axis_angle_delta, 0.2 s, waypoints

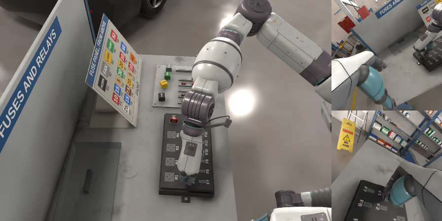R 666 6 63, 2 3 -100, 26 96 4, 0, tips 21 50 152, 25 69 154, 9 55 79. L 500 248 288, 0 0 -100, -100 0 0, 119, tips 22 14 152, 30 -130 154, 6 -130 154. Camera 740 411 905, 1 -63 -77, -100 -4 1

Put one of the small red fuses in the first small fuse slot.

right position: 0.0 -0.1 0.1; rotation: 0.98 -0.17 0.06 3.2; thumb: 0.2 0.8 -0.2; index: 0.2 -0.9 -0.3; middle: 0.0 0.0 0.0
left position: 0.1 -0.1 0.0
